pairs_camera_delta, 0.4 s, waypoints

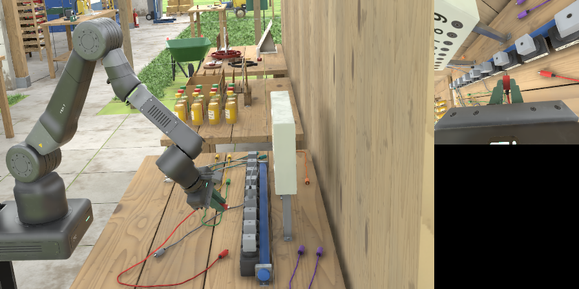R 9 170 1599, 54 54 65, -18 83 -53, 14. Base. Camera 794, -7 -95 -31

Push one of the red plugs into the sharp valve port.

position x=+24 y=-24 z=+3 rotation rx=+22.3 ry=+20.7 rz=+20.2 grip=-14 | base forward=+0 left=+0 turn_left=+0.0
